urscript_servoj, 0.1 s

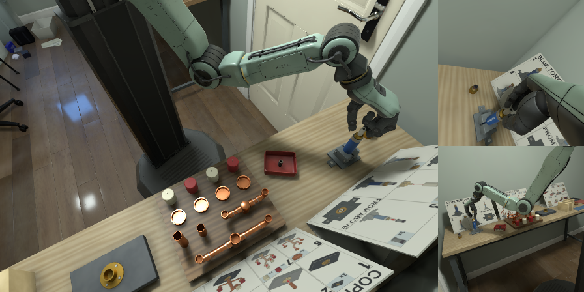R joints -25 28 91 -4 -78 -3, 694 283 154, 9 -7 -99, 90 43 5, 21, tips 19 35 149, 30 71 150, 8 78 149, -13 51 67. Torso joints 656. Base. Camera 733 -257 689, -44 34 -83, 69 72 -6
servoj([-0.4355, 0.4853, 1.5808, -0.0768, -1.3687, -0.0490])
rq_move(209)
set_thumb([0.019, 0.035, 0.149])
set_index([0.030, 0.071, 0.150])
set_middle([0.008, 0.078, 0.149])
set_ring([-0.013, 0.051, 0.067])
set_torso([0.656])
set_base([0.000, 0.000, 0.0000])

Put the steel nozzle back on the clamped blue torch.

servoj([-0.4355, 0.4877, 1.5845, -0.0768, -1.3745, -0.0495])
rq_move(204)
set_thumb([0.020, 0.034, 0.149])
set_index([0.031, 0.078, 0.150])
set_middle([0.008, 0.079, 0.150])
set_ring([-0.013, 0.048, 0.079])
set_base([0.000, 0.000, -0.0005])
